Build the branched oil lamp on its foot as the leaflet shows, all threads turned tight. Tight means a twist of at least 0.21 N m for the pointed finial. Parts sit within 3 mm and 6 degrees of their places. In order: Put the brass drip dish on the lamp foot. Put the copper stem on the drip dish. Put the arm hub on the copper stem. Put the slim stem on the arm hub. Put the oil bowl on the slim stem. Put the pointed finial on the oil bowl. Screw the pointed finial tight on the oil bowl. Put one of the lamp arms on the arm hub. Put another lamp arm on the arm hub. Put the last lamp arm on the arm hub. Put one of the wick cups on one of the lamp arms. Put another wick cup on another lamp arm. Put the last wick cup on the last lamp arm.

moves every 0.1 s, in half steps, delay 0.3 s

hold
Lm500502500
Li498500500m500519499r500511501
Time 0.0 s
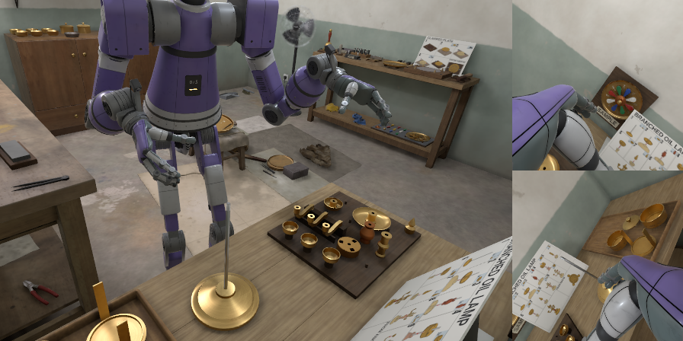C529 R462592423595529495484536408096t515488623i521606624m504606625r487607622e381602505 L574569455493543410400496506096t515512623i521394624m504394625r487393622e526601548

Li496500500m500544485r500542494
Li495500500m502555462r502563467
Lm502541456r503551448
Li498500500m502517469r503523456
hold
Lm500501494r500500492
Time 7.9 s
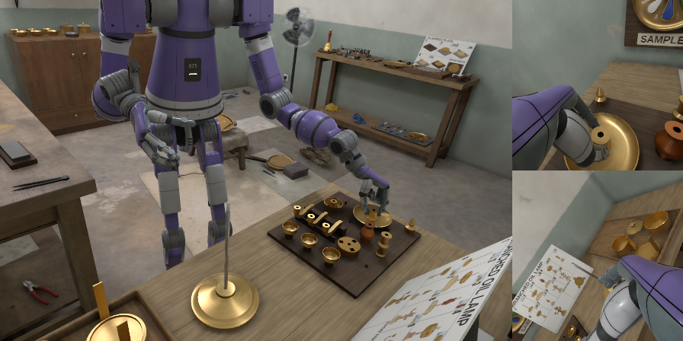C529 R462581423595529495484535408096t515488623i521606624m504606625r487607622e389593508 L595641452496588452400500509008t514469624i516436625m506456565r490458558e523590532

L442420486500520500500
L438416487498522501500
L438414487498522501500
L437414485501522502500
L438416484501522502500
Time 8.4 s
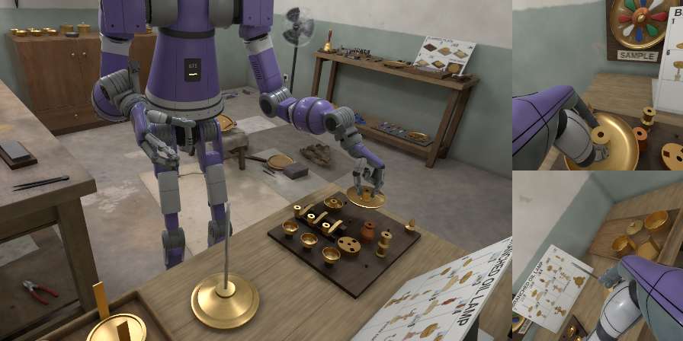C529 R462581423595529495484535408096t515488623i521606624m504606625r487607622e389594508 L584622449490588453403501522009t514469624i516436625m506455563r490457556e522591539

L438412484500522500500
L438412484500522500500t504484495
L438414487499522503500
L439416485499522503500
L438414484500522500500
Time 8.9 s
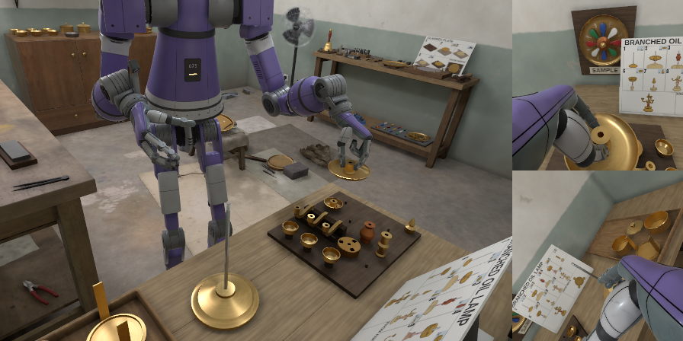C529 R462581423595529495484535408096t515488623i521606624m504606625r487607622e389594508 L568601446482588456408501539009t514469624i516436625m506455563r490457556e525590540

L441416484500522500500
L445424486501520502500
L460444491501514502500
L476462492500510500500
L489482495
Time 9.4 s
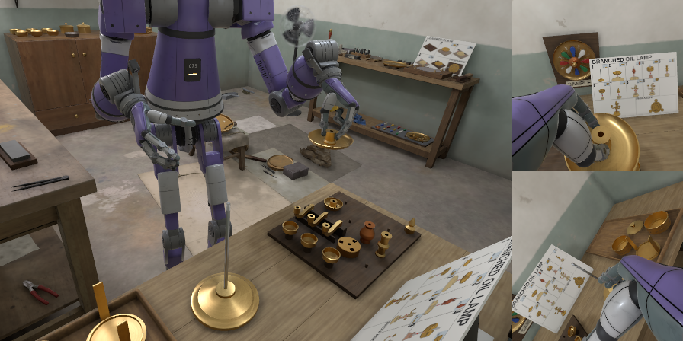C529 R462581423595529495484535408096t515488623i521606624m504606625r487607622e389594508 L550577442472588461419500559009t515469624i516436625m506455563r490457556e530586530

L497492499
hold
L500498500
B500500499
B504500492
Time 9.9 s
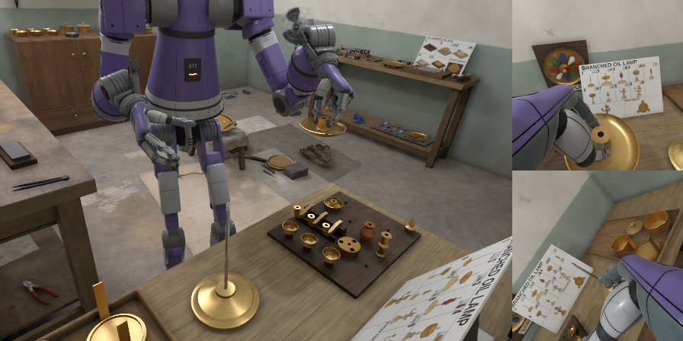C529 R462581423595529495484536408096t515488623i521606624m504606625r487607622e389594508 L545570440470588463423500563009t515469624i516436625m506455563r490457556e533584524

B510501478
B516502462
B521503449
B526503438
B529502433
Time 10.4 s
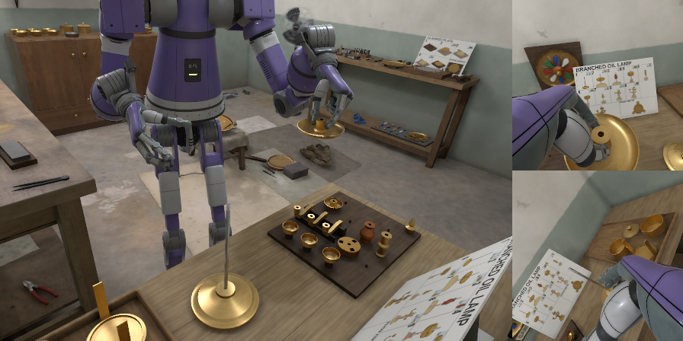C529 R459581421595529491480535409096t515488623i521606624m504606625r487607622e389594508 L542570434468588464425500567009t515469624i516436625m506455563r490457556e534584520

B530502430
B529502432
B526503438
B522502447
B517502460
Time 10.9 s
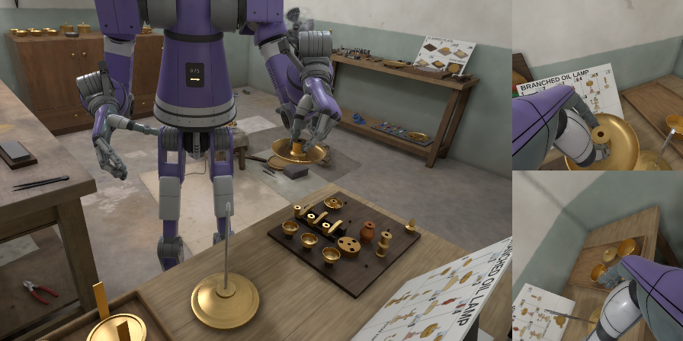C529 R440581408590530468459536416096t515488623i521606624m504606625r487607622e393594510 L524570400461588473444500583009t515469624i516436625m506455563r490457556e536584488

B511501474
B504500490
hold
hold
hold
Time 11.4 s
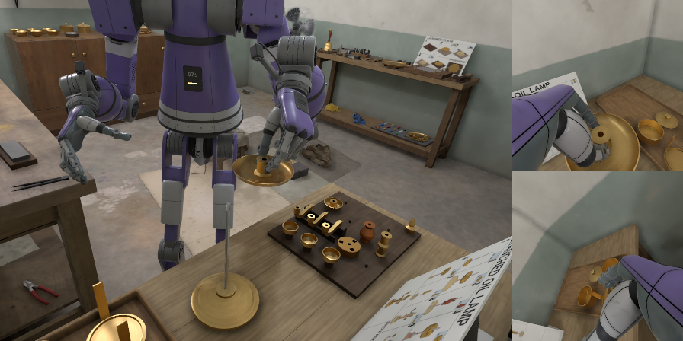C529 R426581402584530454446536424096t515488623i521606624m504606625r487607622e396594510 L507570381457588480458500591009t515469624i516436625m506455563r490457556e533584463

hold
hold
hold
hold
L498508501
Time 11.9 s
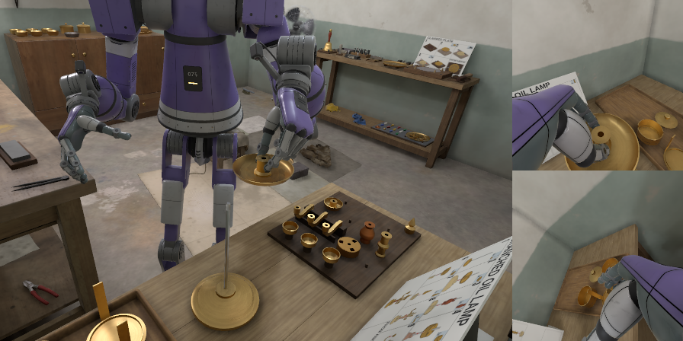C529 R426581402584530454446536424096t515488623i521606624m504606625r487607622e396594511 L508570382457588480457500590009t515469624i516436625m506455563r490457556e533584463

L498518501
L497532502500502500500
L497538502
L497534502
L497524502t504485495
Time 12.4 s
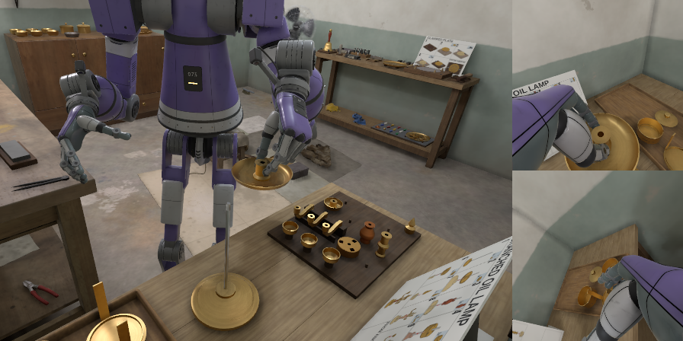C529 R426581402584530454446536424096t515488623i521606624m504606625r487607622e396594511 L507573382457588480458500591009t515469624i516436625m506455563r490457556e533585464

hold
L501502502
hold
hold
L487500495
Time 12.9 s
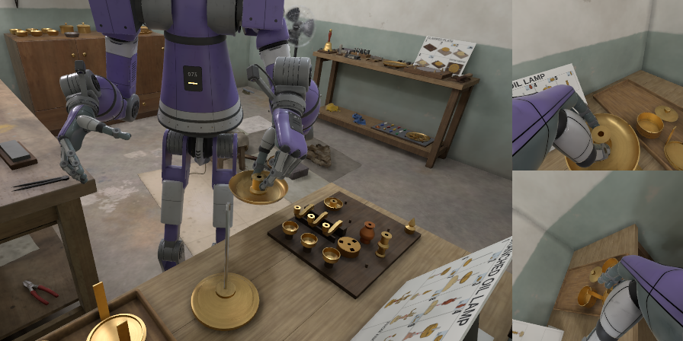C529 R426581402584529454446535424096t515488623i521606624m504606625r487607622e396594511 L506580383457588480458500591009t516469624i516436625m506455563r490457556e532587470

L472502487498500501500
L457504479
L445506477497500499500
L451506480
L467504486
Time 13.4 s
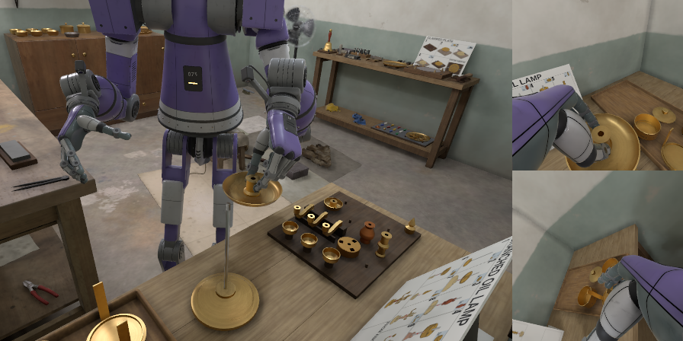C529 R426581402584530454446535424096t515488623i521606624m504606625r487607622e396594511 L503580381456588479458501591009t517469624i516436625m506455563r490457556e530587469

L483500492
L493498497498500501500
L500502500t501485495
L501508502
L501510502
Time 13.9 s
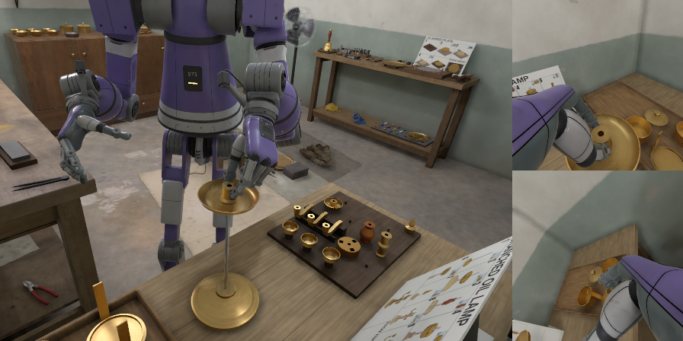C529 R426581402584529454446535424096t515488623i521606624m504606625r487607622e396594511 L493582376457587478458502591009t517469624i516436625m506455563r490457556e524588465

L500510500
hold
hold
L501498502
hold
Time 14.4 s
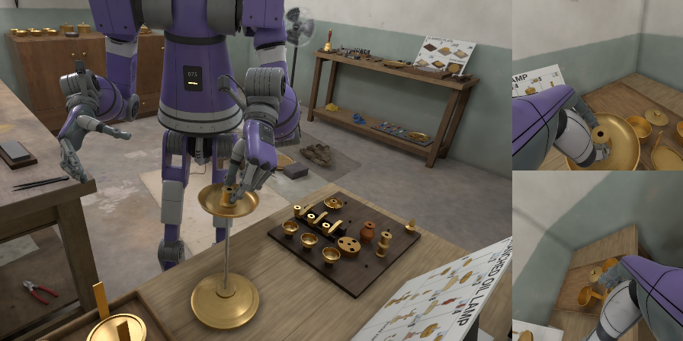C529 R426581402584529454446535424096t515488623i521606624m504606625r487607622e396594511 L493584376456587478458502591009t516469624i516436625m506455563r490457556e524588466

hold
hold
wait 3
L499500503502500496500
L499502503506500494500
L501518502
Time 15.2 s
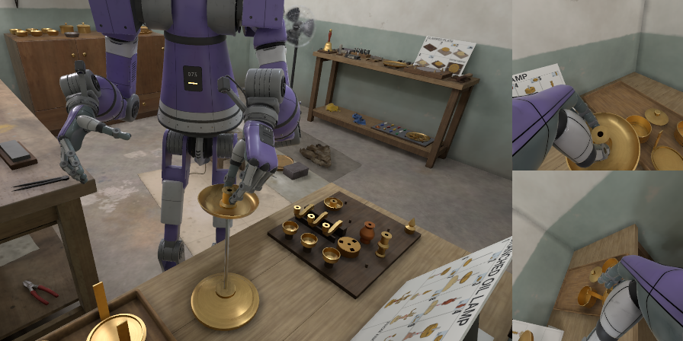C529 R426581402584530454446535424096t515488623i521606624m504606625r487607622e396594511 L493584376456587478458502591009t516469624i516436625m506455563r490457556e524589467

L500536500503500498500
L499554503
L499566503
L499576503
L502578503
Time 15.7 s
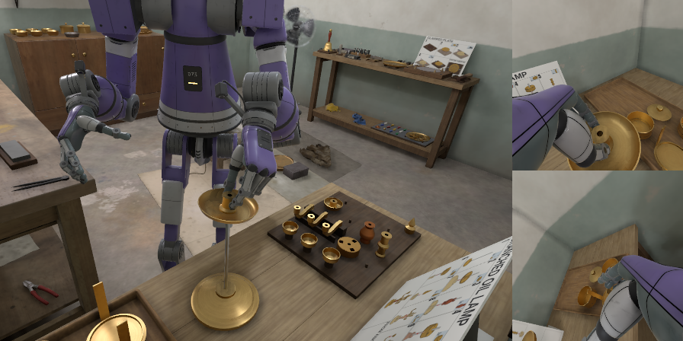C529 R426581402584530454446536424096t515488623i521606624m504606625r487607622e396594511 L493588376459589480458501591008t517469624i516436625m506455563r490457556e524589467

L502578503
L499578503t501487496i502517495
L499578503
L502580503
L502578503
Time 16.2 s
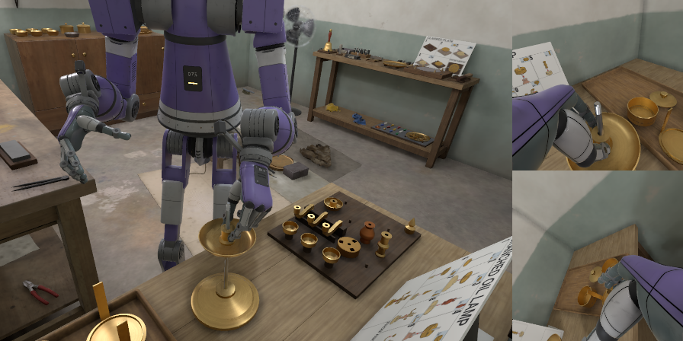C529 R426581402584530454446536424096t515488623i521606624m504606625r487607622e396594511 L493608376459589481458501591008t517468624i516436625m506455563r490457556e523592476

L499576503
L499566503
L501556504
L501540504
L501528504500500500500
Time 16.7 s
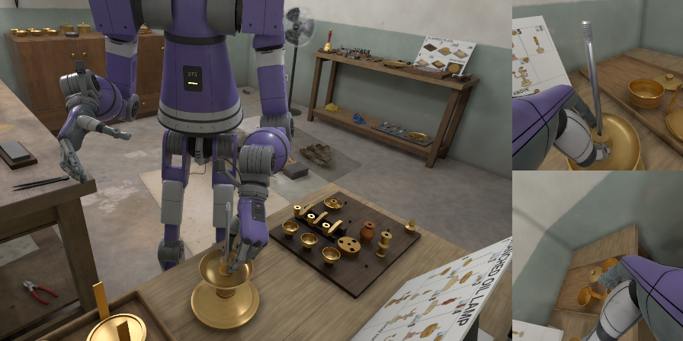C529 R426581402584530454446536424096t515488623i521606624m504606625r487607622e396594511 L493628376459589481458501591008t517468624i516436625m506455563r490457556e521593481

L501516504
hold
Lt500487496i502517494
hold
L499504503t500490497i502513496
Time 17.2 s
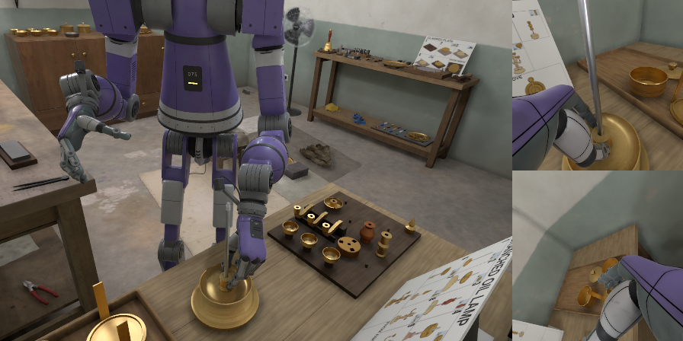C529 R426581402584530454446536424096t515488623i521606624m504606625r487607622e396594511 L493638376459589480458501591008t517468624i516436625m506455563r490457556e519594482

Lt500497499i500504499
Lt500501500i500499500
Li500499500
Lt500502500i500499500
Lt500503500i500499500
Li500498500
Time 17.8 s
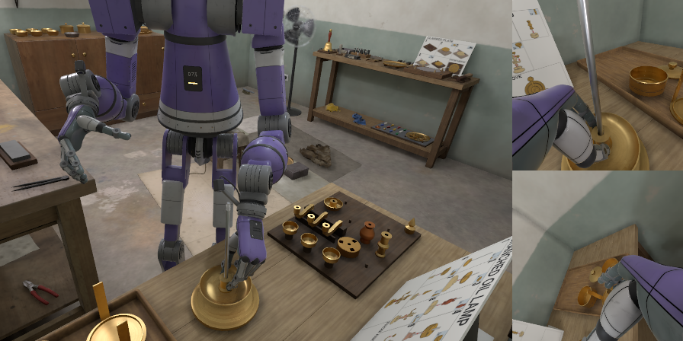C529 R426581402584529454446536424096t515488623i521606624m504606625r487607622e396594511 L493638377459589480458501591011t516470624i516433626m506455563r490457556e519594482

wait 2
Lt500502501m500501505r500501504
Lm500500506r500501505
Lt499502501i499500500m500500506r500501505
Lm500500506r500501506
Lt499501500m500501504r500501505
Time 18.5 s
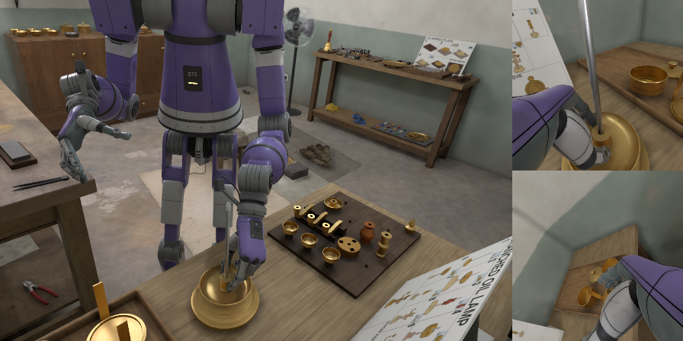C529 R426581402584529454446535424096t515488623i521606624m504606625r487607622e396594511 L493639377459589480458501591015t516472624i516431626m506455563r490457556e519594482

Lm500501504r500501504
L502500499m500500502
L501500497
hold
hold
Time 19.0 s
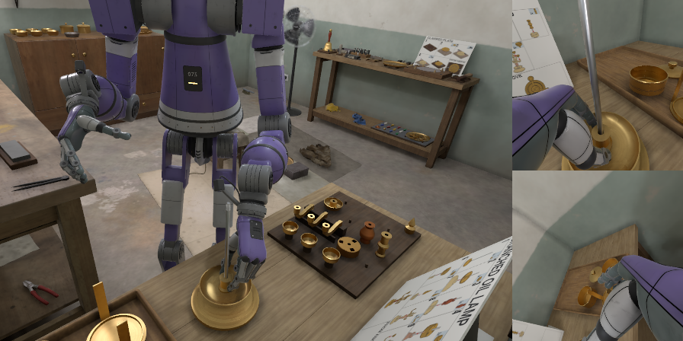C529 R426581402584529454446535424096t515488623i521606624m504606625r487607622e396594511 L493639377459589480458501591017t515475625i515431626m506457572r490459565e519594482

hold
L505488504t500502500i500498500e514498503
L516474509
L532462515
L546458522500498500500t500502500
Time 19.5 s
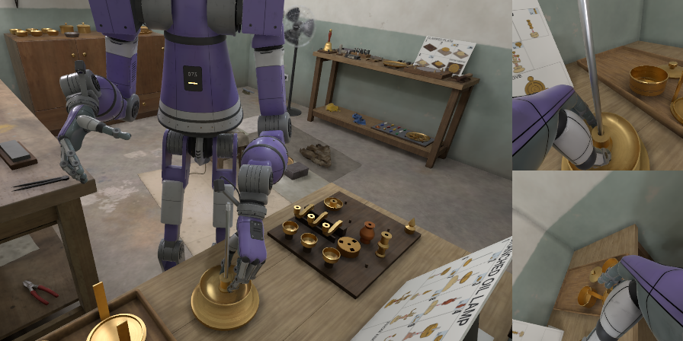C529 R426581402584529454446535424096t515488623i521606624m504606625r487607622e396594511 L493638376459589480458501591017t515475625i515430626m506457574r490460566e519594482

L563460537500492500500t500504500i500496500
L574470549500482500500
L581478556500476500500
L584484559500472500500
L584486559501470502500
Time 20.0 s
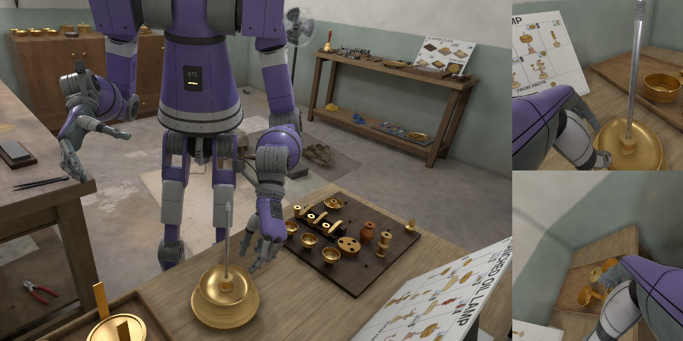C529 R426581402584529454446535424096t515488623i521606624m504606625r487607622e396594511 L505628383460589478454501589023t515479625i515427626m506456574r490460566e528593488

L584486559501468502500
L585488561500468500500
L582492560500470500500
L584494559500470500500e501486555
L582496558500470500500e499486549
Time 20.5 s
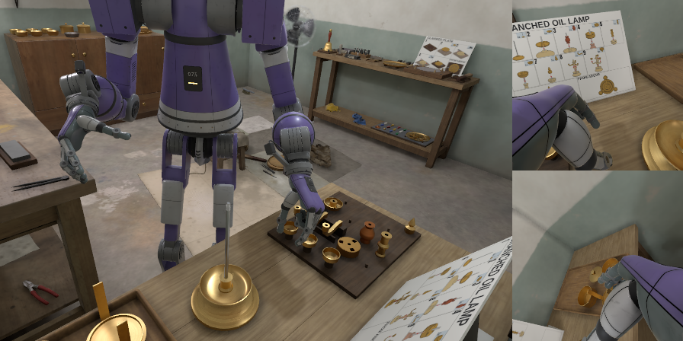C529 R426581402584529454446535424096t515488623i521606624m504606625r487607622e396594511 L529623399467589468431500573026t515481625i515425626m506456574r490460566e531591506

L584500559500470500500e493488546
L583504562500468500500e488488542
L581506559500468500500
L584508559500468500500
L582512560502470499500
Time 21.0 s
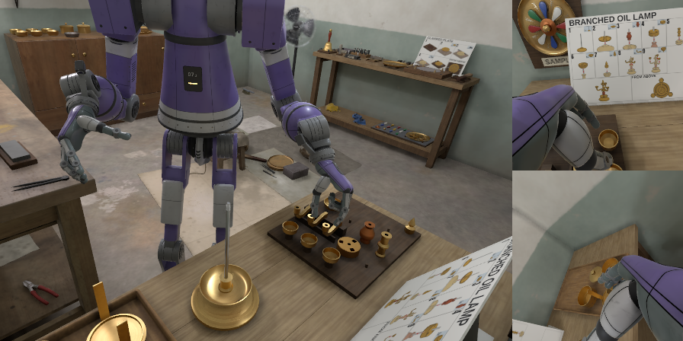C529 R426581402584529454446536424096t515488623i521606624m504606625r487607622e396594510 L550622414476589460415500553026t515481625i515425626m506456574r490460566e530587521

L582512560502470499500
L579510556500472500500
L570510549500474500500e501494512
L552506537500480500500e511490512
L533504524500486500500e510492508
